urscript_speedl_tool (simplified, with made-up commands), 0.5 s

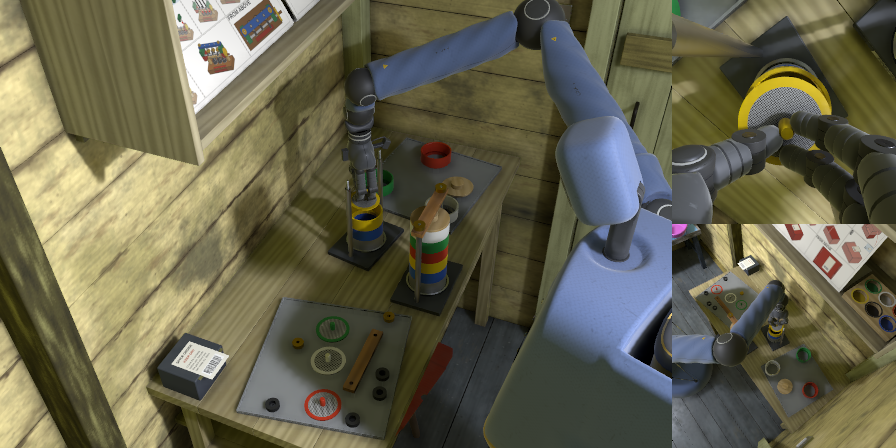R 6 1244 1585, 0 100 0, 30 0 -95, 1, tips 0 -13 176, 15 14 179, -15 7 176. Base. Camera 1432, -3 65 76, 100 5 0

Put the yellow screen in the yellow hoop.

speedl(in_tool([0.000, 0.000, 0.047, 0.00, 0.00, 0.00]), a=5)
rq_move(255)
set_thumb([0.000, 0.000, 0.000])
set_index([0.000, 0.000, 0.000])
set_middle([0.000, 0.000, 0.000])
set_base([0.000, 0.000, 0.000])
